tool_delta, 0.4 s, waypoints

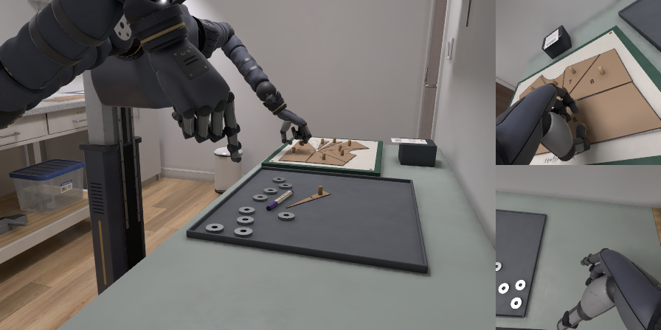R -60 108 580, -8 84 54, 74 41 -53, 72, tips 15 -12 123, 15 106 124, 6 44 75, -10 40 66, -21 39 60. L 174 314 1459, 2 100 -8, -100 3 9, 12, tips 18 -28 107, 18 -66 108, 6 -43 74, -10 -40 66, -21 -39 59. Base. Camera 363, 0 26 97, 100 0 0

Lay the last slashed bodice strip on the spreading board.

R500501500t500500500i500500500m500500500r500500500l500500500 L627428507501497465500t500500500i500500500m500500500r500500500l500500500 B500500500
